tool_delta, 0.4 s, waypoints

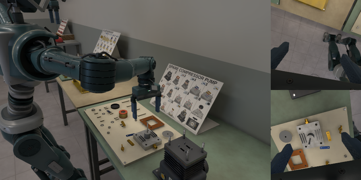R 48 416 713, 3 100 -7, -87 -1 -50, 104. L -516 93 1309, 0 100 0, 60 0 -80, 110. Base. Camera 605, 0 40 92, 100 0 0

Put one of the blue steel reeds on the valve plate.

R354509536499506503500 L500500500 B500500500
